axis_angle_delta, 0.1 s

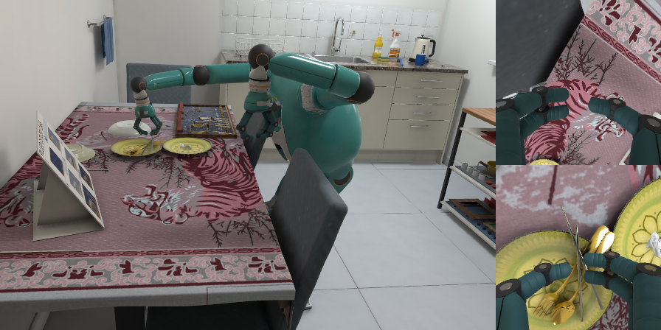R 630 -261 60, -18 -6 -98, -91 39 14, 13, tips 0 -17 129, 12 13 130, -12 14 130. L 401 498 289, 0 0 -100, 94 34 0, 21, tips 0 20 130, 12 -18 130, -12 -18 130. Base. Camera 805 1587 690, -31 -87 -38, -95 31 6

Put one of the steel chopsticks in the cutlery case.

right position: 0.3 1.1 -0.7; rotation: 0.22 -0.17 0.96 0.1; gripper: 1.2; thumb: 0.0 0.2 0.1; index: 0.0 0.1 0.0; middle: 0.0 0.1 0.0
left gripper: 2.2; thumb: 0.0 0.1 0.0; index: 0.0 0.0 0.0; middle: 0.0 0.0 0.0
base: 0.0 0.0 0.0
